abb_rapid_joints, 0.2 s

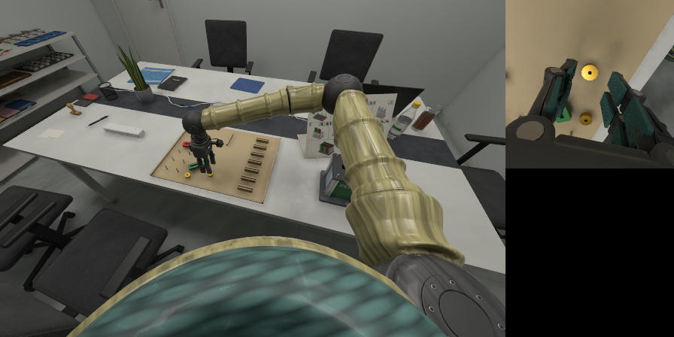R joints 92 25 77 104 -91 -77 12, 684 40 82, 0 0 -100, -92 40 0, 44. Torso joints 616. Base. Head -15 51. Camera 124 -20 709, 61 -16 -78, -26 -97 0
MoveAbsJ [91.7,25.3,76.6,103.8,-91.3,-77.4,12.1], vmax, fine, tool0;
g_MoveTo 44.0;
Set_torso [616.1];
Set_base [0.0,0.0,0.0];
Set_head [-14.9,51.0];

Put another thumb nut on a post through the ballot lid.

MoveAbsJ [91.5,25.2,76.2,103.6,-91.6,-76.9,12.3], vmax, fine, tool0;
Set_head [-14.8,51.0];
